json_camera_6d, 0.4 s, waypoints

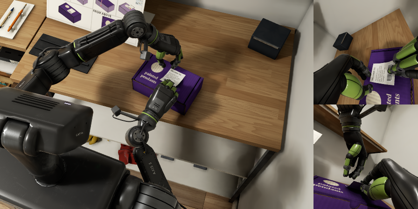R 39 -73 1149, 37 -48 80, 41 -69 -60, 0, tips 15 42 123, 17 51 125, 6 45 63, -10 43 56, -22 42 51. L 40 -140 1173, 0 50 87, -99 10 -6, 16, tips 15 -32 125, 23 -62 126, 6 -62 125, -10 -41 66, -21 -39 60. Base. Camera 1068, 1 -49 -87
{"right": {"position": [0.039, -0.073, 1.149], "rotation": [-0.836, -0.546, 0.057, 0.407, -0.686, -0.603], "gripper": 0.000, "thumb": [0.015, 0.042, 0.123], "index": [0.017, 0.051, 0.125], "middle": [0.006, 0.045, 0.063], "ring": [-0.010, 0.043, 0.056], "little": [-0.022, 0.042, 0.051]}, "left": {"position": [0.040, -0.140, 1.173], "rotation": [0.122, 0.860, -0.495, -0.992, 0.105, -0.063], "gripper": 0.016, "thumb": [0.015, -0.032, 0.125], "index": [0.023, -0.062, 0.126], "middle": [0.006, -0.062, 0.125], "ring": [-0.010, -0.041, 0.066], "little": [-0.021, -0.039, 0.060]}, "base": [0.000, 0.000, 0.000]}

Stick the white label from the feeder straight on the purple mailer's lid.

{"right": {"position": [0.038, -0.069, 1.153], "rotation": [-0.836, -0.545, 0.058, 0.406, -0.687, -0.603], "gripper": 0.000, "thumb": [0.021, 0.075, 0.105], "index": [0.025, 0.016, 0.103], "middle": [0.006, 0.045, 0.063], "ring": [-0.010, 0.042, 0.056], "little": [-0.021, 0.041, 0.051]}, "left": {"position": [0.063, -0.109, 1.191], "rotation": [0.081, 0.864, -0.497, -0.997, 0.068, -0.044], "gripper": 0.016, "thumb": [0.015, -0.031, 0.125], "index": [0.024, -0.063, 0.126], "middle": [0.006, -0.063, 0.126], "ring": [-0.010, -0.041, 0.066], "little": [-0.021, -0.039, 0.060]}, "base": [0.000, 0.000, 0.000]}
